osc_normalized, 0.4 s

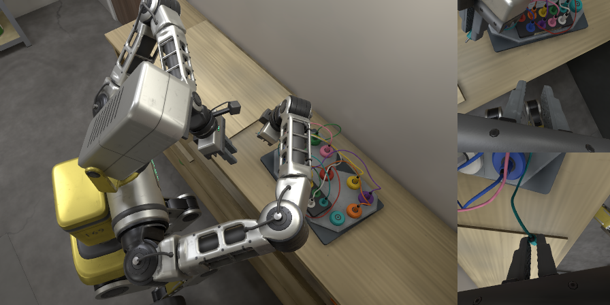R 441 54 109, -16 39 -91, -78 -61 -12, 10. L 311 -24 183, 42 -27 -87, -36 -92 11, 24. Base. Camera 157 -435 928, 17 48 -86, 94 -35 -1

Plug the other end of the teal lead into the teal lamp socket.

[0.217, -0.612, 0.185, -0.396, -0.435, 0.175, 1.00, 0.000, 0.000, 0.000, 0.000, 0.000, 0.000, 0.57, 0.000, 0.000, 0.000]
